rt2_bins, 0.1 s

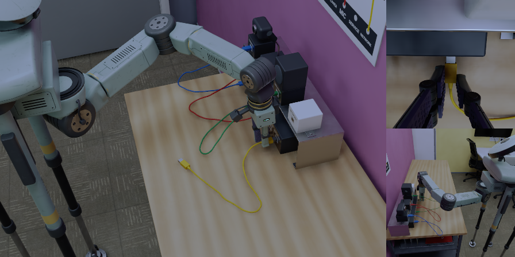R 747 -131 46, 10 0 -99, 2 -100 0, 15. Base. Camera 388 -1043 1081, 12 69 -71, 97 -23 -6

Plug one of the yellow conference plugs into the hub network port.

0 130 128 128 128 128 128 255 128 128 128
